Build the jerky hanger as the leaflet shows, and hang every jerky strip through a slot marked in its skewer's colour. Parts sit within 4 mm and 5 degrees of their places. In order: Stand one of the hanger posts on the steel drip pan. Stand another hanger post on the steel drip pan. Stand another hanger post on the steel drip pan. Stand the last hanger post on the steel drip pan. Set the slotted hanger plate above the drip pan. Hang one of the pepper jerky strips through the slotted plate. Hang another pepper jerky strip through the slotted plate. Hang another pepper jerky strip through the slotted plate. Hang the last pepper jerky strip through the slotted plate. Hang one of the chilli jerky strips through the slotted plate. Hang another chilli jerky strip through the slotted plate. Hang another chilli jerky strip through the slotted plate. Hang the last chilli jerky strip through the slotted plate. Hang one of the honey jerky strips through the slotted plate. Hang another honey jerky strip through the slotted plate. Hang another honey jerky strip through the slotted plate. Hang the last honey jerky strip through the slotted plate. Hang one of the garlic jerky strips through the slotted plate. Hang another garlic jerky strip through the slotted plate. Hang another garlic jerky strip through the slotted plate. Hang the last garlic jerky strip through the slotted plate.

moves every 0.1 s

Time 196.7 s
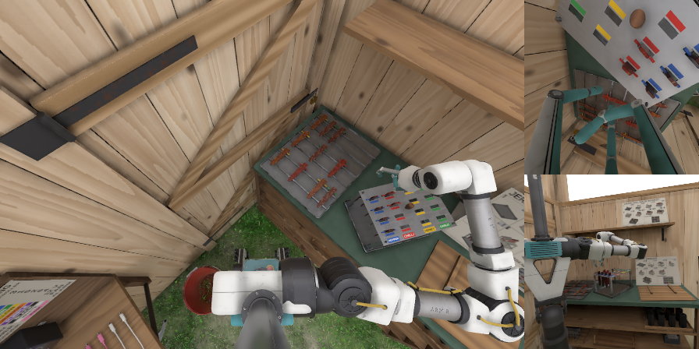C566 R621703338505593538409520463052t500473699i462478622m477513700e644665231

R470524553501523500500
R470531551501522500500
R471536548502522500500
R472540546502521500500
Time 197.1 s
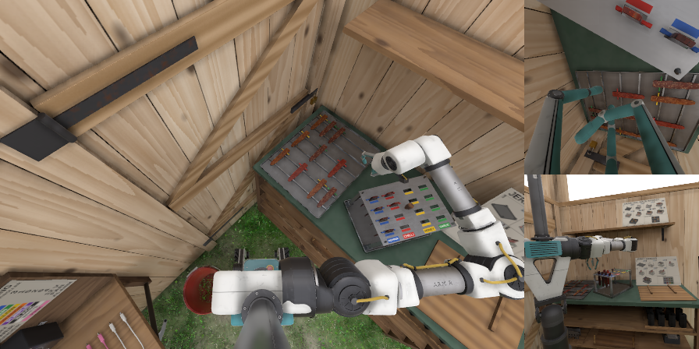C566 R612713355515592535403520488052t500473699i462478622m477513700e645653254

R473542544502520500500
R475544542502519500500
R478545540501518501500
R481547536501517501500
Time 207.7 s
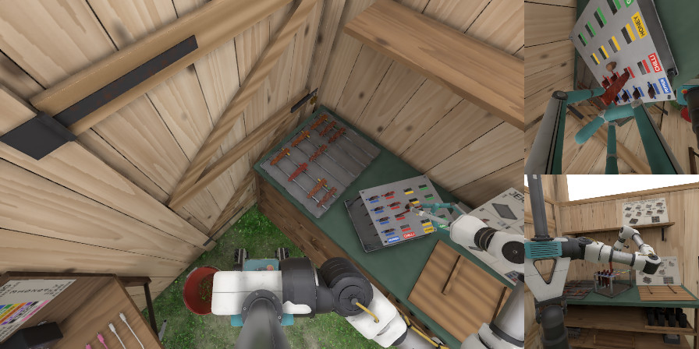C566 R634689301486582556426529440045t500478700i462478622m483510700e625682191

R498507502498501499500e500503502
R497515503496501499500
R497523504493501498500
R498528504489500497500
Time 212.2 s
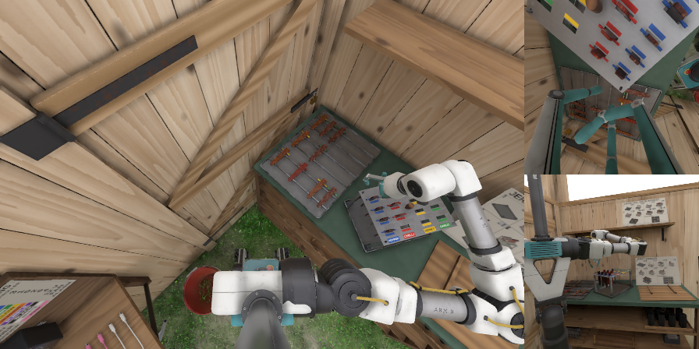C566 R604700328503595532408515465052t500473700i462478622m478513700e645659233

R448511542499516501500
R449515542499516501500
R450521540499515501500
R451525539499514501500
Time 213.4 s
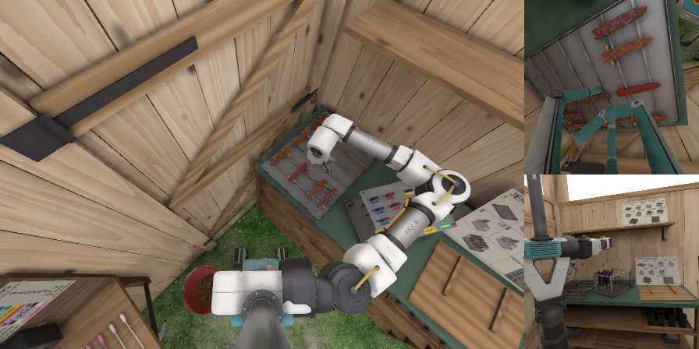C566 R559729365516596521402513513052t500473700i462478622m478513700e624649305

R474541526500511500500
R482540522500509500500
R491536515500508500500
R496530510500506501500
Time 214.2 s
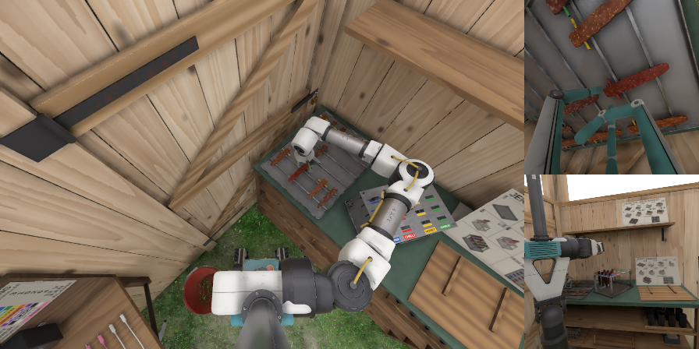C566 R553749375518597517405513528052t500473700i462478622m478513700e613658316

R499500499
hold
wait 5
R499498498
hold
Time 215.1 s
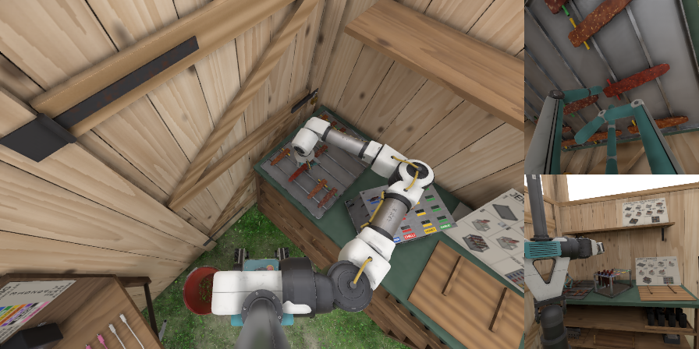C566 R553749375518597517405513528052t500473700i462478622m478513700e613659316

hold
hold
R499506498e500500500
R499512497501501499500
R499516497
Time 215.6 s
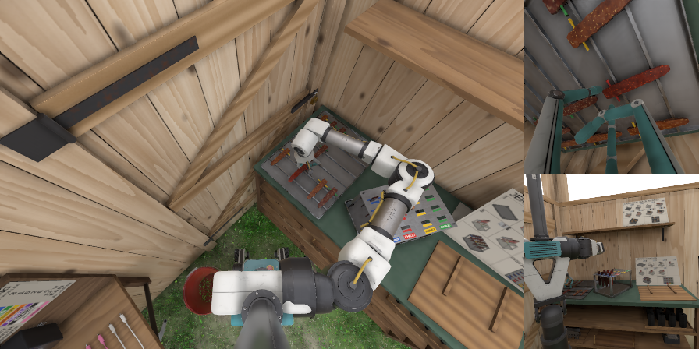C566 R553751375518597517405513528052t500473700i462478622m478513700e613658316

R499515498
R499511499
R499506499
hold
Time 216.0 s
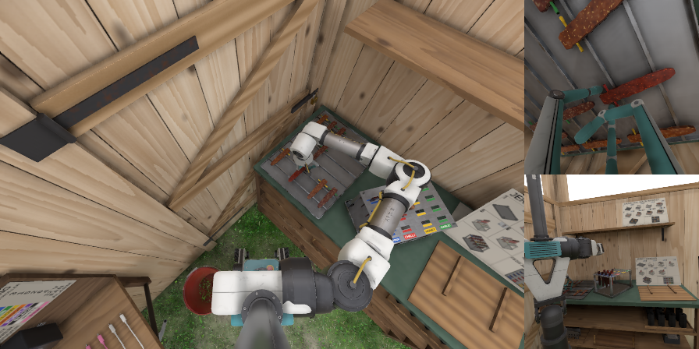C566 R553755374519597518405513529052t500473700i462478622m478513700e612660317

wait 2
Rt500502500m502499500
hold
Rt500502500m502498500
Rt500502500m502498500
Rt500502500m502499500
R499499499t500502500m503499500
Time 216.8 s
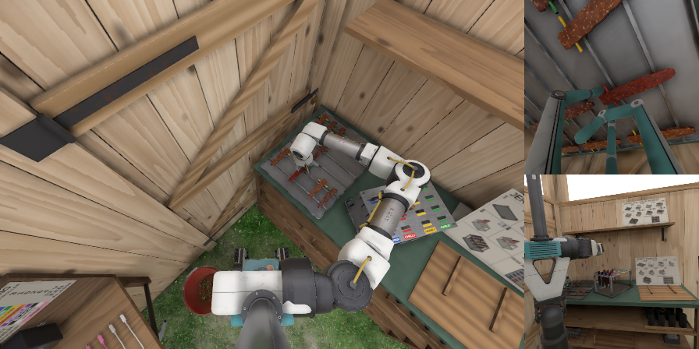C566 R553755374519597518405513529047t500476700i462478622m481511700e612660317

Rt500502500m503499500
Rt500503500m503498499
Rm503497499
Rt500503499
Rt500504499
hold
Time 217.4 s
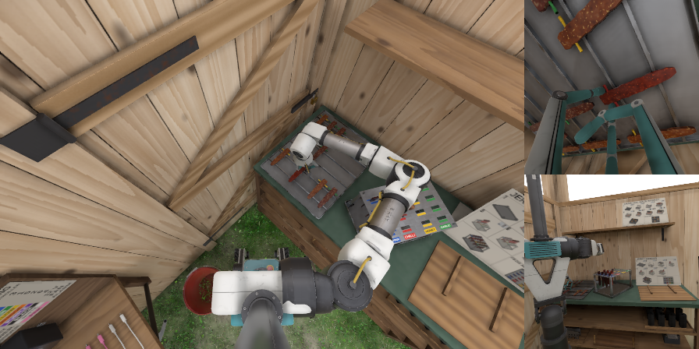C566 R553755374519597518405513529045t500478700i462478622m482511700e612660317

hold
R499496498m502496499
R498492498500499500500
R496483496
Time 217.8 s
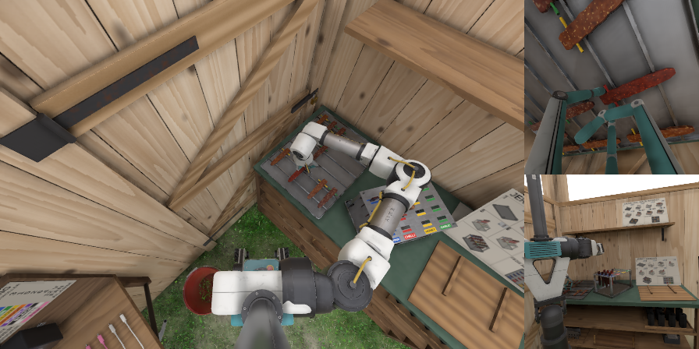C566 R553754374519597518405513528045t500479700i462478622m482511700e612660317

R494473494500499500500
R490461490500498500500
R487452486500497500500
R484445481500495500500e503476497
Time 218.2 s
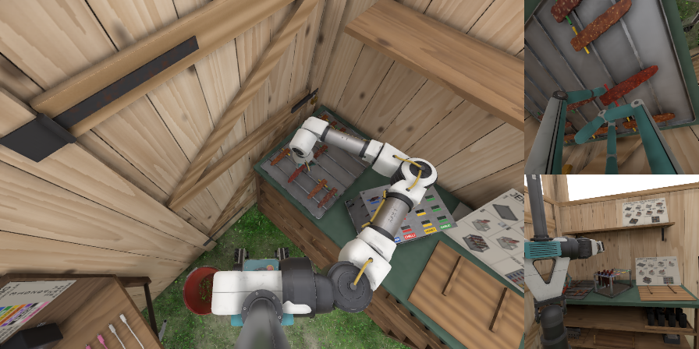C566 R550741371518597519404513526045t500479700i462478622m482511700e613656316

R483441478501494500500e505473495
R486440473501492499500
R492440470502491499500
R502443468502490499500
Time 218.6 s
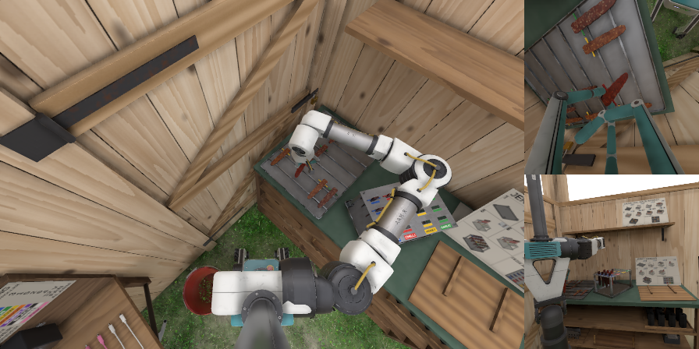C566 R546721362516596522402513517044t500479700i462478622m482510700e615646314

R512445467502489499500
R523448466502488499500
R531451465501488499500
R536453465502488499500m503499500e537489447
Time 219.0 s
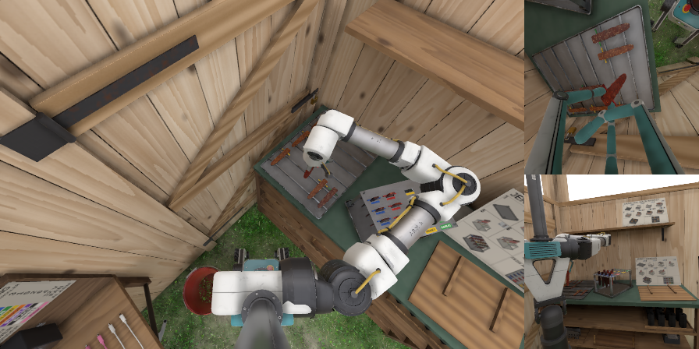C566 R554704352513595527401513504044t500480700i462478622m482510700e625641303

R539454466502488499500m503500500
R540455466502487499500t500502500m504499499
R541456466502487498500
R541458466502487498500m502496499
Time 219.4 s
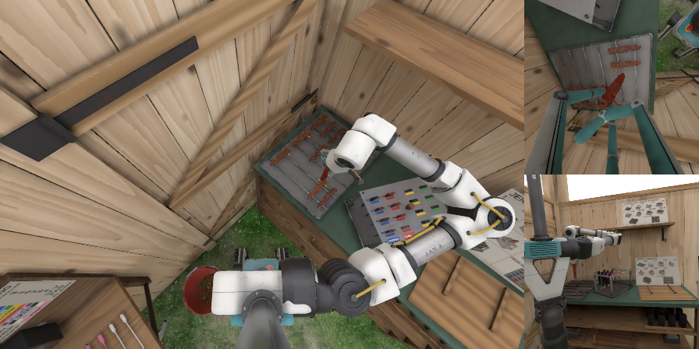C566 R565692343510594531401513491044t500479700i462478622m484512700e636640284

R542460465502488498500t500503499
R544464464502488499500
R547469462502487499500
R550476460502487498500
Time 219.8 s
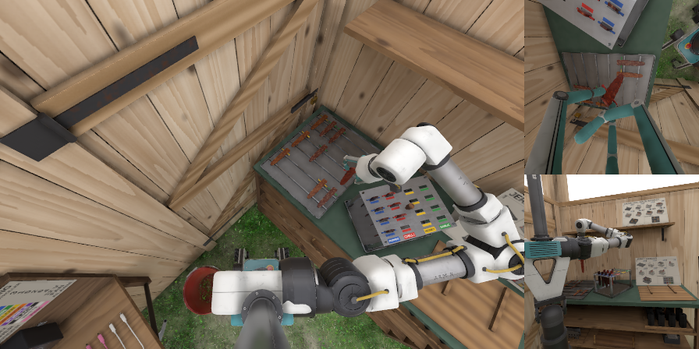C566 R582678330505593536404515475044t500480700i462478622m483512700e644645262

R551483459503486498500
R552489458502487498500e502542422
R553493458502487499500
R553496458502487499500
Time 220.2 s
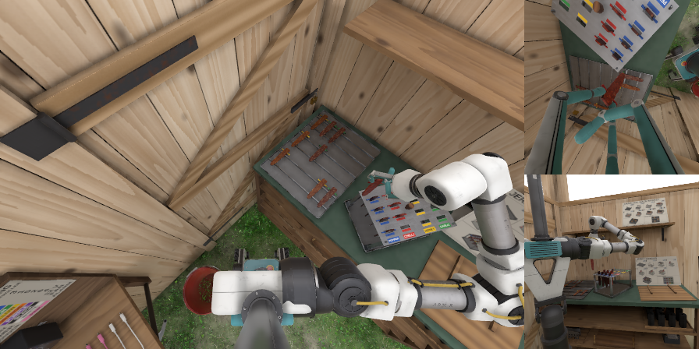C566 R600674317500592539410517461044t500480700i462478622m483512700e646658238

R553499458502486499500e484535421
R553500457503486498500e477522418
R553500457503487498500e472509417
R553500458503487498500e468499420
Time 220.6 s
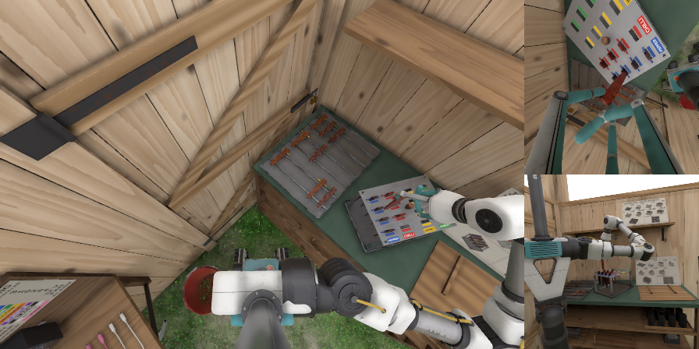C566 R618675304494591542417519448044t500480700i462478622m483512700e639666212

R551502460502488498500e466490427
R547506464502489498500e468492440
R540511469502490498500e474499458
R529515477502493498500
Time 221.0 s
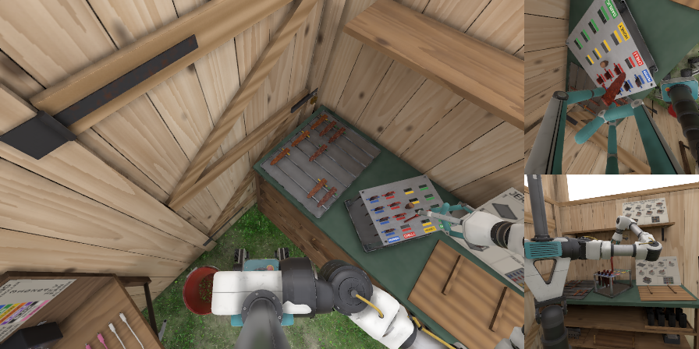C565 R633677293490590543425522438044t500480700i462478622m483512700e629664191

R519517486501495499500
R510514493
R504510497
R500505500
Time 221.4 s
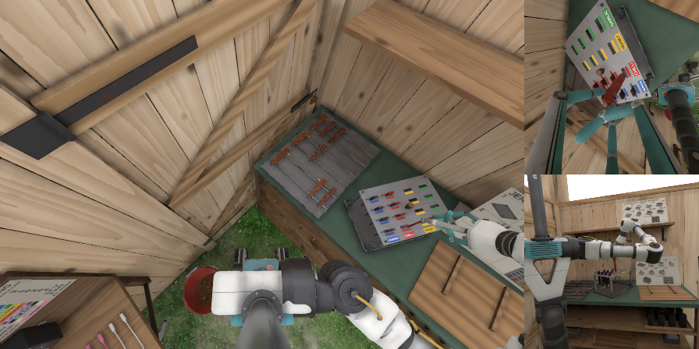C565 R637682290489589544427522436044t500480700i462478622m483512700e626667187

hold
R498500501
hold
hold
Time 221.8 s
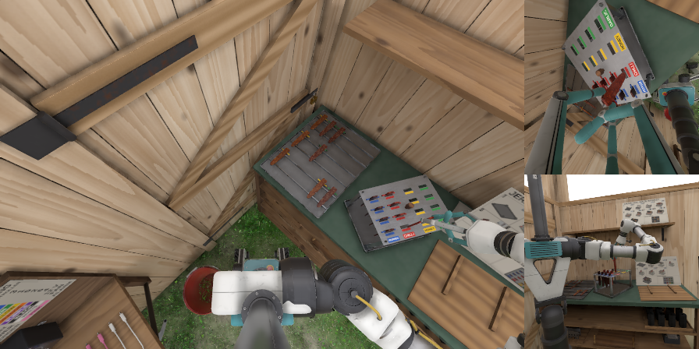C565 R637683290489589543427522436044t500480700i462478622m483512700e625667186

hold
hold
hold
R498499502
hold
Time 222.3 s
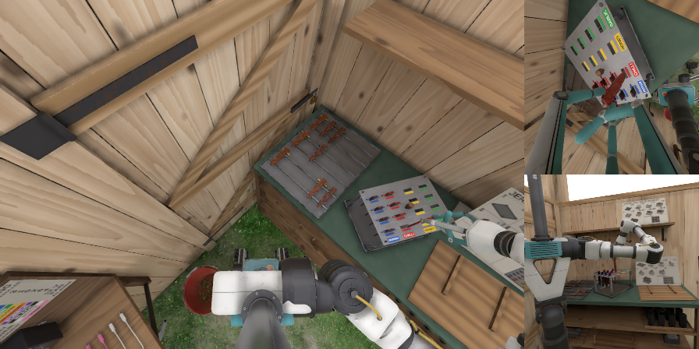C565 R637683290489589544427522436044t500480700i462478622m483512700e625667187

hold
hold
R499499501
hold
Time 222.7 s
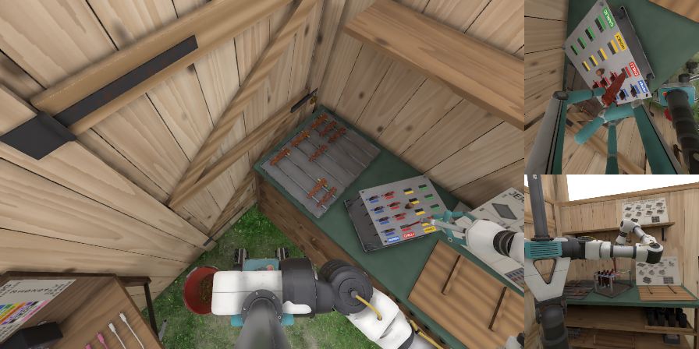C565 R637683290489589543427522436044t500480700i462478622m483512700e626667187

hold
R498500501
R497501500
R497502500500501500500
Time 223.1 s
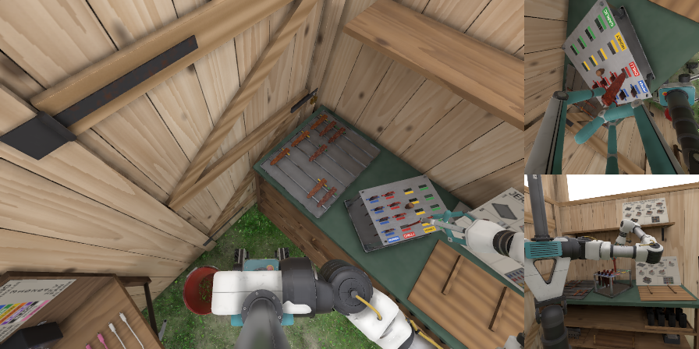C565 R637683290489589543427522436044t500480700i462478622m483512700e625667187

R496502500500502500500
R496503500500503500500
R497504501
R497505502
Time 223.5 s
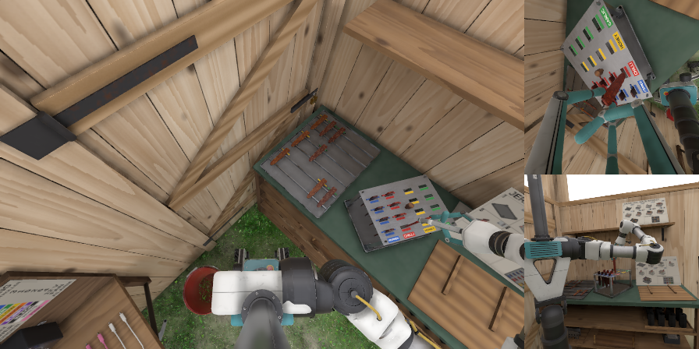C565 R636684290490589544425522438044t500480700i462478622m483512700e625667185

R498507503
R498507502
R498507501
R498505500
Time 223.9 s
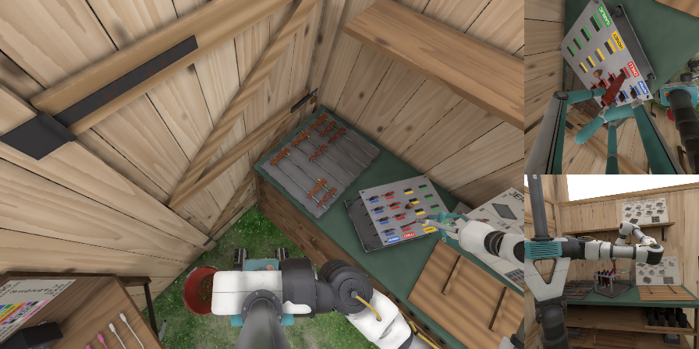C566 R636687291490589544425522438044t500480700i462478622m483512700e624668185

hold
R499500501
hold
hold
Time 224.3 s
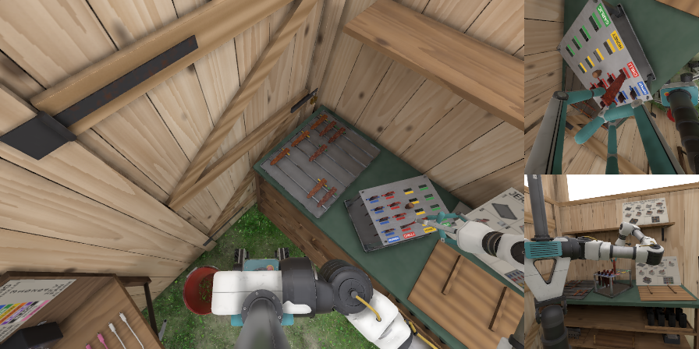C565 R636688291490589544425522438044t500480700i462478622m483512700e624668184

R499509501500501500500e498507500
R500520501499501500500e496510498
R501533502496501500500e497507498
R501541502494500501500e498503498
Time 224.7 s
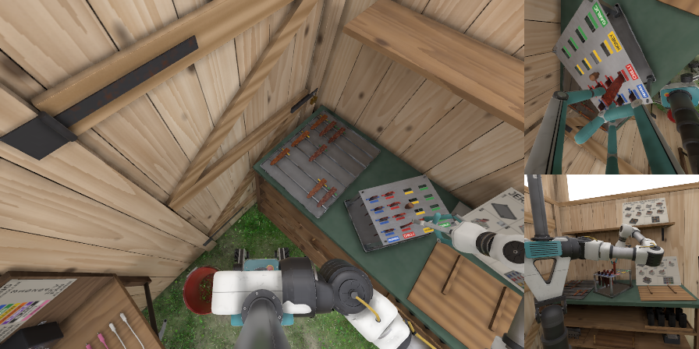C565 R636694291491590543424521438044t500480700i462478622m483512700e623671184

R501544502494500501500e498504499
R501543501495500501500e497505498
R501536500e496507498
R501528499e495507496
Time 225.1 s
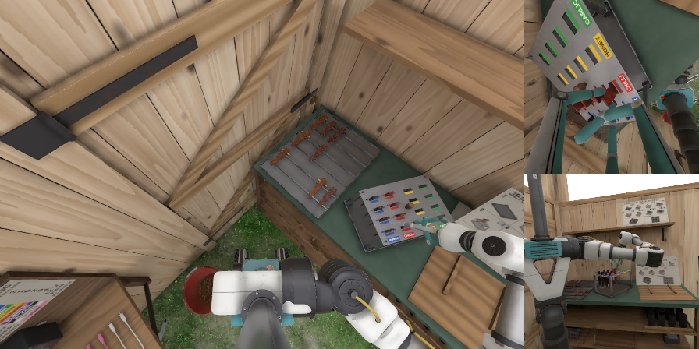C565 R637708291489592537424517437044t500480700i462478622m483512700e622672183

R500516499e496506497
Re498503499
R499501500
hold
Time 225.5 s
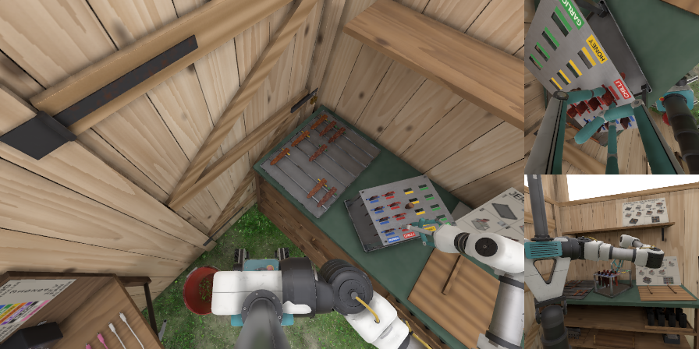C565 R638713290490592537424517437044t500480700i462478622m483512700e621673182

hold
hold
Rt500499500m498501500
hold
